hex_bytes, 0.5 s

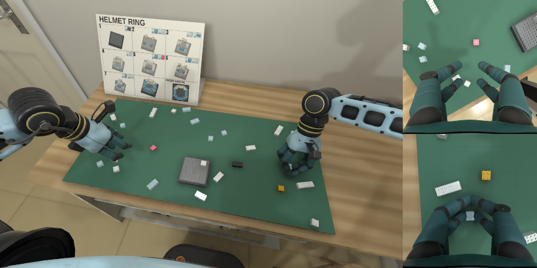R 280 521 252, -7 93 -36, -98 -1 18, 0, tips 19 -4 131, 19 8 131, -19 15 131, -19 -14 131. L -235 444 287, 25 93 28, 74 0 -67, 27, tips 19 22 131, 19 -21 131, -19 -21 131, -19 21 131. Base. Head 10 53. Camera 1352, 0 80 59, 100 0 0

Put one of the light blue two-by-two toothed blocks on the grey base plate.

83B80E78E800800800FFF800800800800800800800800800800800800800800800800800800C15800800800800800800800800800800800800800800800800800
